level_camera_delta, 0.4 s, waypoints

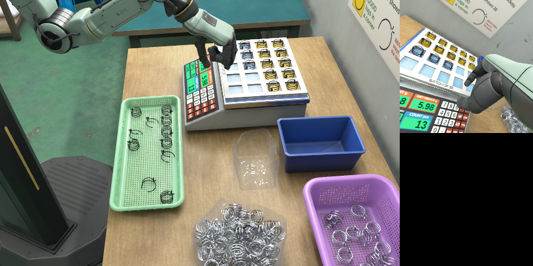R 23 645 906, 1 100 0, 98 -1 -18, 21, tips 19 28 149, 20 84 150, 8 52 90, -13 48 80. Base. Camera 822, -3 71 70, 100 4 0

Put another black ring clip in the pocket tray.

R409518445500451501501t500500500i500499500m500500500r500500500 B500500500
